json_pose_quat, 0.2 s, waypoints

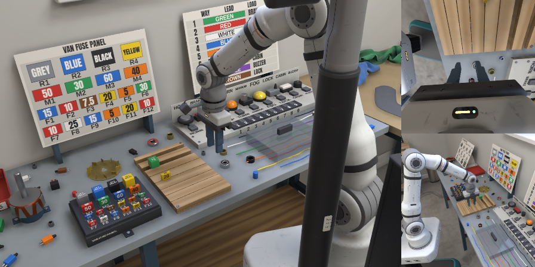R 433 214 113, -1 0 -100, 94 34 -1, 34. Camera -521 417 725, 85 -14 -50, -20 -98 -5
{"arm": {"position": [0.433, 0.214, 0.113], "rotation": [0.005, -0.574, -0.819, 0.002], "gripper": 0.034}}

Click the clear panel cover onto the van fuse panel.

{"arm": {"position": [0.461, 0.160, 0.113]}}
